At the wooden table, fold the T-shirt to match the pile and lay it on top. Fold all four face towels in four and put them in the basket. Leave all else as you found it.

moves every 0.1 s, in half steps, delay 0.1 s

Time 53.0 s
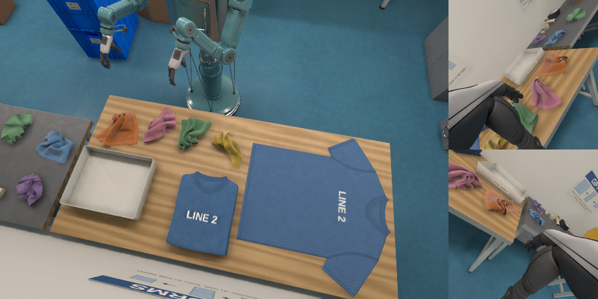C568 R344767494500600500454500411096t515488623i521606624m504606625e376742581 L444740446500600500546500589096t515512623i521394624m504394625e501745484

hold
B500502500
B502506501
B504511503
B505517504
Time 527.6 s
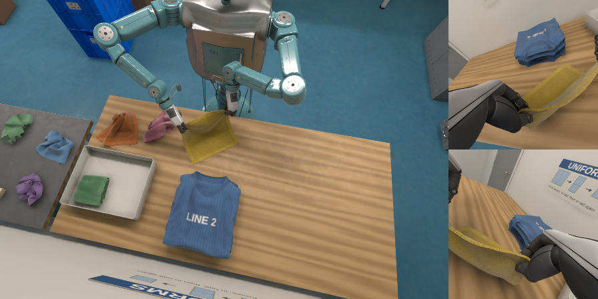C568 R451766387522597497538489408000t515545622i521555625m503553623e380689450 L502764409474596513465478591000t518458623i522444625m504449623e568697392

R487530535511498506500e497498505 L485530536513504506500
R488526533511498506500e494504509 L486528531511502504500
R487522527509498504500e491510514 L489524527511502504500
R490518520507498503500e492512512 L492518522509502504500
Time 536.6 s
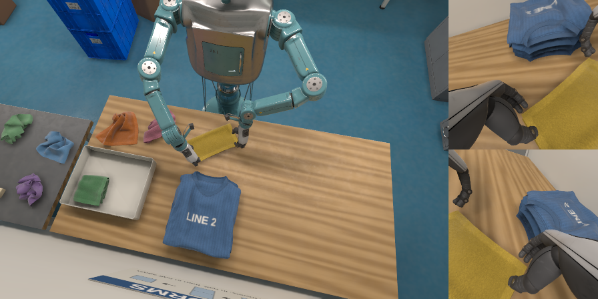C568 R463781358504593537545531416040t515519624i521574625m504574625e421704421 L514781379466589532473458587040t515481624i521426625m504426625e591701399

R496488519491520498500 L491488487490534500500
R497490525493520497500 L491490485490534500500
R500492531493520497500t500499500m500501500e467458511 L491492485488534502500t500501500i500499500m500499500e500486498
R499494535492520500500e472456512 L491492485488534502500
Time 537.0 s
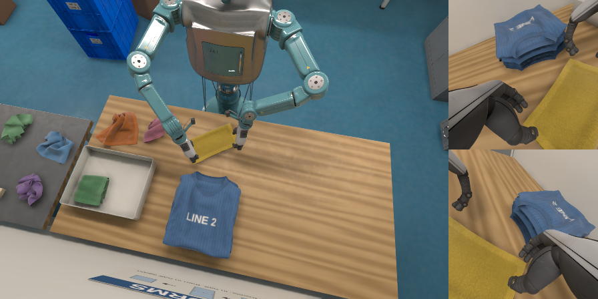C568 R462779361510595530533525409042t515518624i521575625m504575625e412698424 L513779377474591533495465594041t515481624i521425625m504425625e591699398

R497494537492520500500i500501500 L489492486488532500500m500499500
R498494539493520497500 L489494488490532500500
R500496541493520497500t500499500m500501500e463496521 L487496488490534502500t500501500i500499500m500499500
R501496538493520497500i500501500 L487496486488534502500
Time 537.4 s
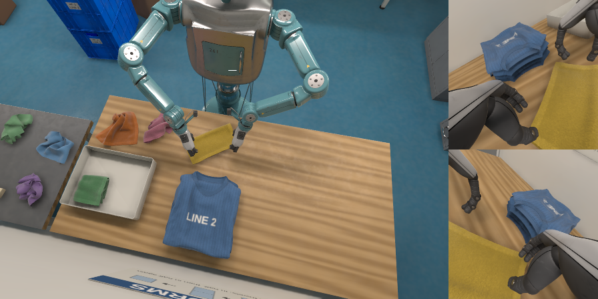C568 R462777369514596522519519404043t515518624i521576625m504576625e406690426 L511777374482594530519473595043t515482624i521424625m504424625e590697398

R501498536494520499500t500499500 L487496488488534500500t500501500
R501496535492520500500 L488496490488534500500
R502500532491520498500t500499500i500501500m500501500 L488498492490534502500t500501500i500499500m500499500
R503500528494524499500 L486500493490532502500
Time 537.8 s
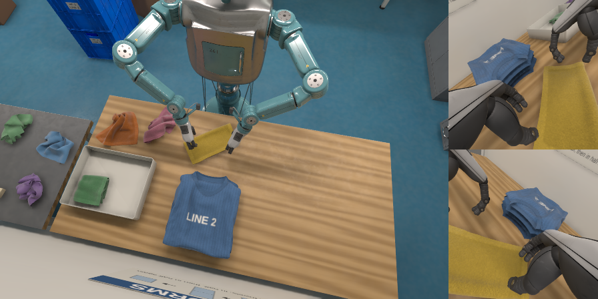C568 R462777376518597514505513401045t515517624i521577625m504577625e399692431 L509777371488596526542481589044t515483624i521423625m504423625e589696397

R505500524494528501500t500499500i500501500 L486500491493532504500t500502500
R508500521496530501500 L485500495495532503500e484486493
R510504518496534503500t500499500i500501500m500501500 L485502495495530503500i500499500m500499500
R516504517496534503500e525516483 L481502496495530505500
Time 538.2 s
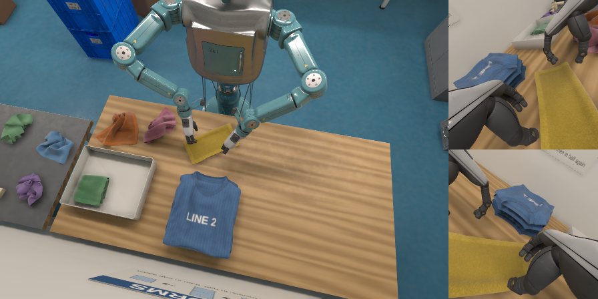C568 R464777381520598506486509401046t515516624i521578625m504578625e397697432 L506777369492597523563487577046t515484624i521423625m504422625e587694396

R520504517496534503500t500499500i500501500 L477504496495530505500i500499500m500499500
R521504514497536505500t500499500 L475504497495530505500
R524506516497536505500t500499500i500501500m500501500 L473506497495532505500t500501500i500499500m500499500
R525508515496536503500 L471506498495532505500
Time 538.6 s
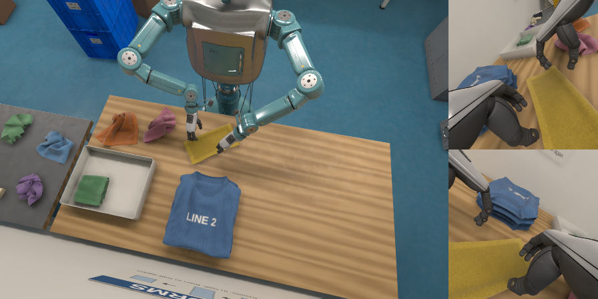C568 R467777384519598498461506408048t515516624i521578625m504579625e403701429 L501777368494598521579492561048t515485624i521422625m504421625e583694395

R529508513498536502500t500498500i500501500m500501500 L469508500497532505500i500499500m500499500
R530508508499534504500e559522478 L470510502497530505500t500501500
R530510508497534505500i500501500m500501500e561522480 L470510502495530505500i500499500m500499500
R530510508496532503500 L472508502495528503500
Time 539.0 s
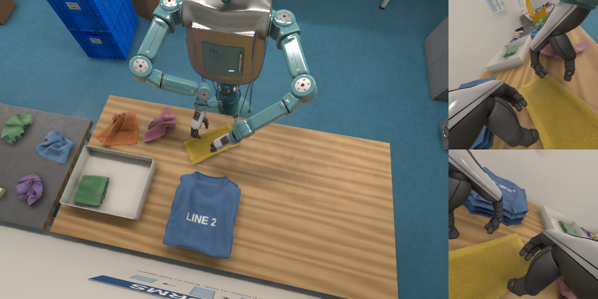C568 R473779387515599492438503422050t515514624i521579625m504579625e414707424 L495779368495598520591496542049t515485624i521421625m504420625e578700394

R528510507498528502500 L474508501495526503500
R519506504498520502500 L480506500496518503500
R515504503498514502500 L486506501498512502500
L492504502498506500500
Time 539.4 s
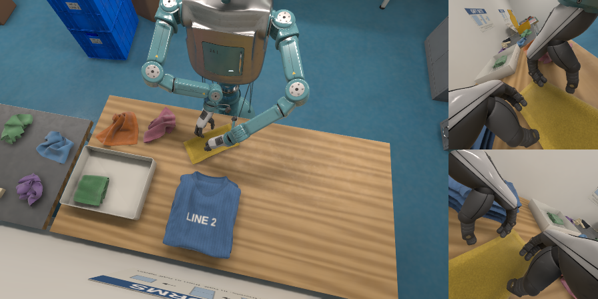C568 R478781388511599487423500436051t515514624i521580625m504580625e424712422 L489781368496598517597500525050t515486624i521420625m504420625e574706394

R502502502500502500500 L496500501
R500500500
hold
Rt500499500i500501500m500501500 L502502500t500502500i500499500m500499500
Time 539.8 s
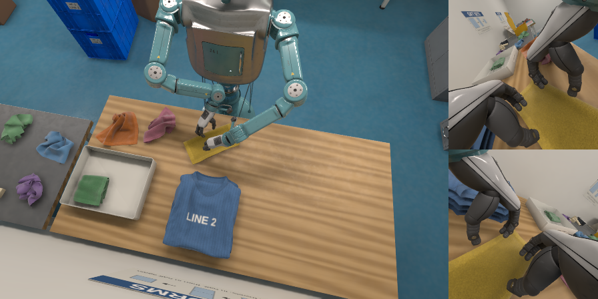C568 R479781388510599487421500438051t515514624i521580625m504580625e426713422 L488781369496599517597500522050t515486624i521420625m504420625e573707394

R500508498 L502508498
R499518496t500498500i500503500m500502500 L500516498t500503500i500497500m500498500
R501528496500502500500 L498526498m500498500
R501532496t501498500m500502500 L500534498500498500500t500502500m500498500
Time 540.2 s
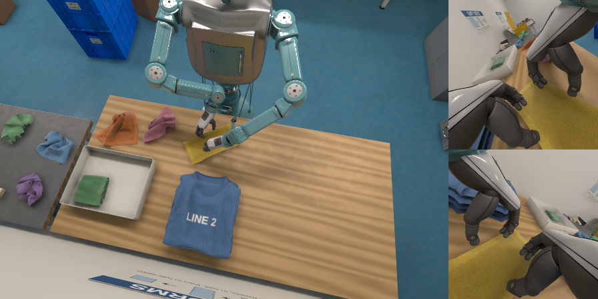C568 R479783388510599487421500438054t515512624i521582625m504581625e426714422 L488783368496599517597500523054t515488624i521419625m504419625e572708395

R501532494t501498500i500502500m500502500 L502534498t500502500i500498500m500498500
R501530496500502500500t500498500m500502500e509510502 L500530500m500498500
R499522496t500498500 L500522500
R500514498 L500514500
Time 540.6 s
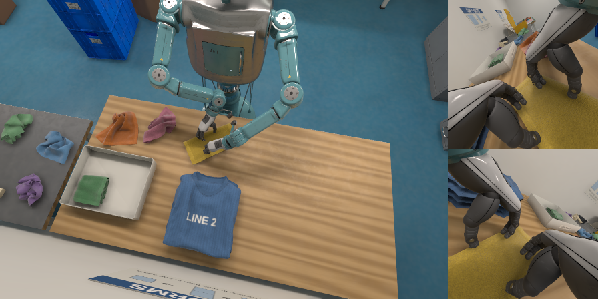C568 R479790387510599487420500440058t515510624i521584625m504584625e429717423 L488790368496599517597500523058t515490624i521416625m504416625e570713396

R500508498 L500508498
hold
R500500500
L500500500500498500500
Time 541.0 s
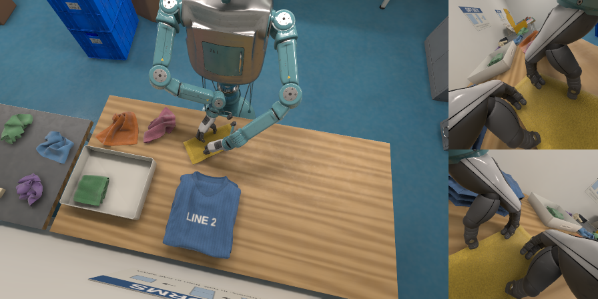C568 R479792386510599486420500440059t515510624i521584625m504584625e429718423 L488792368496599516597500523059t515490624i521416625m504416625e570714396

hold
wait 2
R500502500 L500502500
R500506500 L500504500e496496499
R502510500 L500508500
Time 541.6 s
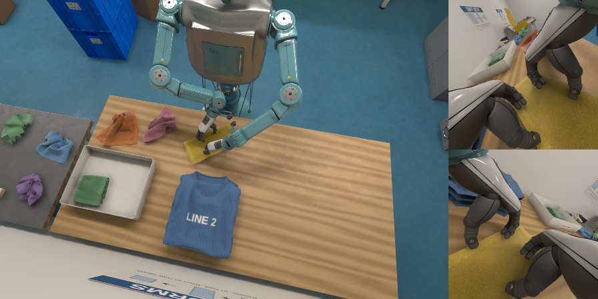C568 R479792387510599486420500440059t515510624i521584625m504584625e429718423 L488792368496599516597500524059t515490624i521416625m504416625e570714396

R502512500 L500510500
R500512502 L500512502
R498512500 L500512500
R498512500 L500512500
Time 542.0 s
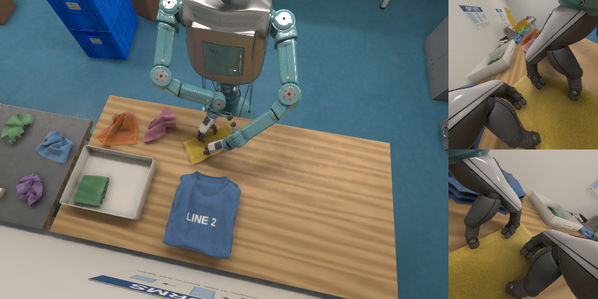C568 R479794387510599487420500440059t515509624i521584625m504584625e430719424 L488794368496599517597500524059t515490624i521416625m504416625e569715396

R500512500 L498512500
R500512500 L500512500
R500500500 L500500500
Rm500501501 Lt501500501
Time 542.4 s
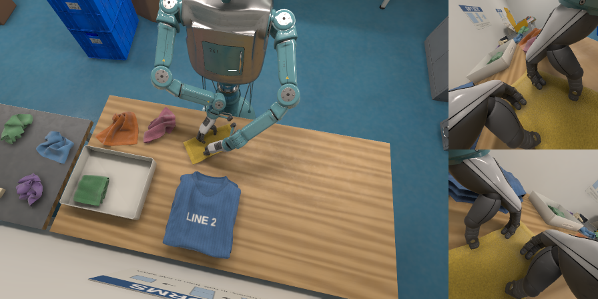C568 R479795387510599486420499440060t515509624i521584625m504584625e430720424 L488795368495599516597501524059t515490624i521416625m504417625e568716397

L500500500
Lm500499501
hold
Lt500501500
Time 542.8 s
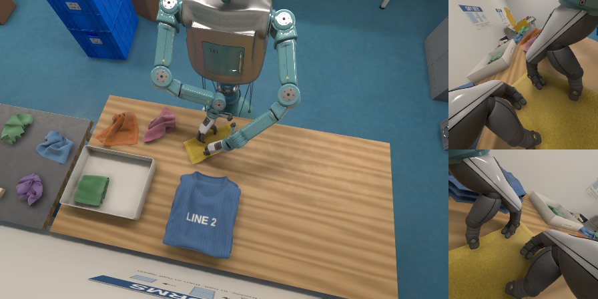C568 R479795387510599486420500440060t515509624i521584625m504584625e430720424 L488795368496599516597500524059t515490625i521416625m504416625e568716397

Lm500498500
Rm500501500 L500504500t500501499
R500504500
R500506500 L500504502
Rm501502501 L500506502
hold
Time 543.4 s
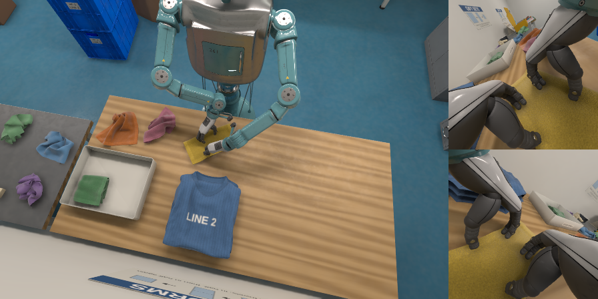C568 R479795387510599486420499440060t515509624i521584625m504584625e430720424 L488795368496599516597500524059t515491624i521416625m504416625e568716397

Rt500503500i500498500m500498501 Lt500498500i500502500m500502500
R500506500t500508500i500495500m500498500 L500506500t500491500i499506500
Rt501516498i500490499m500495499 Lt501483499i499510500m500505500
Rt501521497i499486499m500493499 L500506502t501479498i499513499m500507500
Rt501518497i499487498m500491499 Lt501482497i500512498m500508499
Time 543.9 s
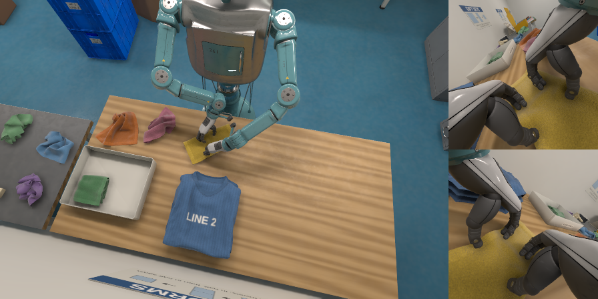C568 R479795386510599486420499440046t516519624i521577625m505582625e430720424 L488795368495599516597501524045t516481624i521423625m504418625e568716397

Ri500491499m500491499 Lt500490499i500509499m500508500
Rt500502500i500496500m500493500 L502508500t500498500i500504500m500506500
Rt499497501i500500501 L502506500t499503501i500501501
R500506500t499496502i500501501m499497501 Lm500504501
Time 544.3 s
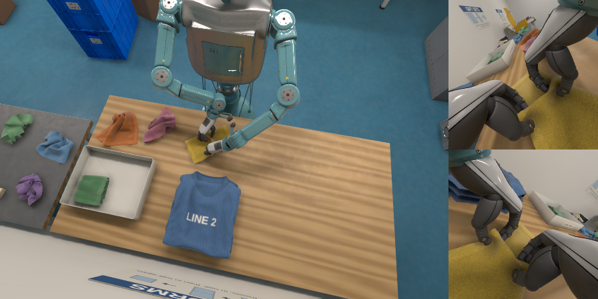C568 R479796386510599486420499440024t516531622i521567624m505574624e430720424 L488796368495599516597501524024t516469622i521433624m504426624e568716397

R500506500502502498500t499496502m499497501 Lt499504501m500503501
Rt500496501 L504508499i500499500
R503508504t500497501m500497501 Lt500503501
R503508504 Lt500503501
Rt500496501i500503501m500500501 Lt500505501i500497501m500500501
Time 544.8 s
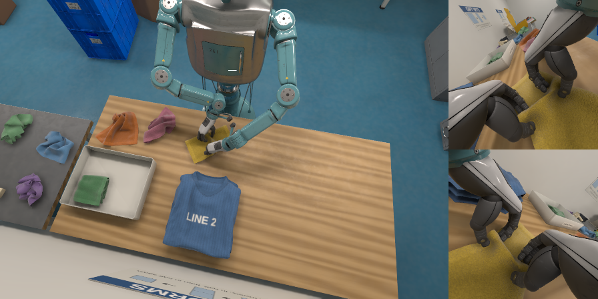C568 R479795386510598486420500440027t516527624i521567625m504572625e430720424 L487795368495599516597501524027t515472623i521433624m505428625e568717397

Rt500493501i500506501m500503501 Lt500508501i500494501m500497501
Rt500491500i500508500m500505500 Lt500509501i500492501m500496501
R500506502t499491500i500507500 Lt499508500i501493500
Rt499493500i501506500m499505501 Lt499507500i501494500m499496500
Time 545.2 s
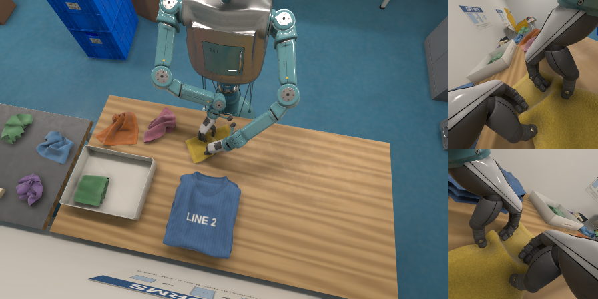C568 R479795386510598486420500440037t516521624i521573625m505573624e430721424 L488795368495599516597501524037t516479624i521427625m505427625e568716397

Rt499494500i501505500 Lt499506500m499496501
L502506500i500497500m499496501
Rt500501500i500498500m500500501 L502506500t500499500i500502500m499500501
R498508500t501509500i499495500 Lt500494500
